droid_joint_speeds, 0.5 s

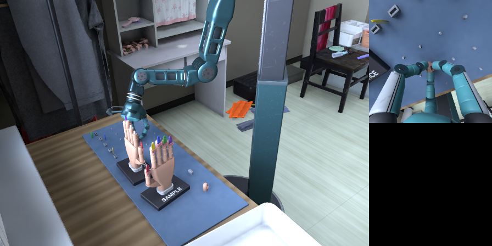R joints -29 8 92 29 -72 133, 400 233 34, 0 0 -100, -28 -96 0, 11, tips 0 -14 152, 11 6 152, -13 7 152. Torso joints 755. Base. Camera -41 1267 783, 19 -82 -53, -98 -20 -4

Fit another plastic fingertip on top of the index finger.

[0.00, 0.03, 0.19, 0.05, -0.27, -0.06, 0.95, 0.000, 0.021, -0.014, -0.024, -0.014, -0.022, 0.026, -0.015, -0.023, 0.000, 0.000, 0.000, 0.000]
